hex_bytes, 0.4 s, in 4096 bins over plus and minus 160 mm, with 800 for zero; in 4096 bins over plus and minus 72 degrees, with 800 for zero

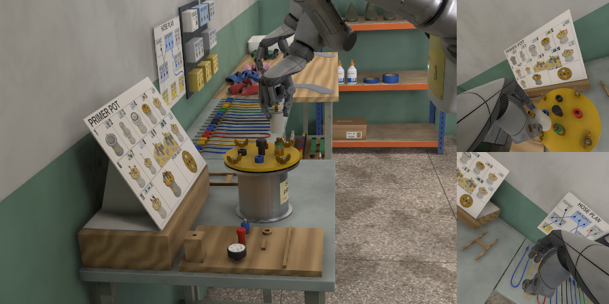R 122 385 1843, 0 100 0, -99 0 16, 44, tips 14 20 134, 26 81 135, 7 81 136, -11 44 71. L 96 403 1407, -1 100 0, 93 1 38, 16, tips 15 -27 134, 17 -70 135, 7 -48 68, -11 -47 60. Base. Camera 687, -2 34 94, 100 6 0

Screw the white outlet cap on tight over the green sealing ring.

8058017FE80080080092080080080080080080080080080080080080085D88C86A8038027AAFD1800800800800800800800800800800800800800800800
